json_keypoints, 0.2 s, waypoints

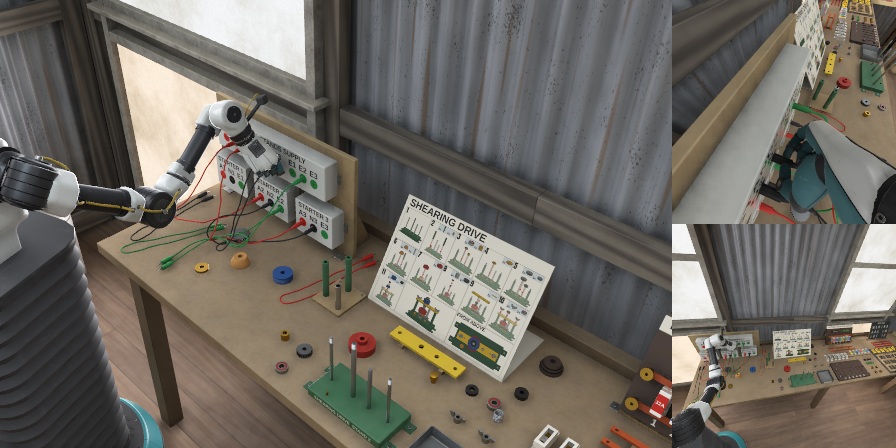R 599 -432 226, 51 13 -85, -28 -91 -30, 0, tips 16 38 105, 18 60 108, 7 45 63, -10 43 56, -22 42 51. Base. Camera -831 -1340 1271, 72 36 -59, 44 -90 0
{"arm": {"points": [538.1, -446.8, 328.7, 601.7, -422.5, 229.4, 596.1, -440.7, 223.4], "thumb": [15.5, 38.3, 105.1], "index": [18.1, 59.5, 108.4], "middle": [6.6, 44.9, 62.8], "ring": [-10.3, 43.3, 55.8], "little": [-22.4, 41.6, 50.9]}, "base": [0.0, 0.0, 0.000]}

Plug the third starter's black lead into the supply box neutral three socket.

{"arm": {"points": [538.5, -448.0, 329.1, 601.2, -422.0, 229.7, 595.8, -440.3, 223.5], "thumb": [18.5, 50.3, 98.1], "index": [21.1, 45.5, 100.4], "middle": [6.6, 44.9, 62.7], "ring": [-10.4, 43.5, 55.6], "little": [-22.1, 41.6, 50.9]}, "base": [-0.2, 0.1, -0.001]}
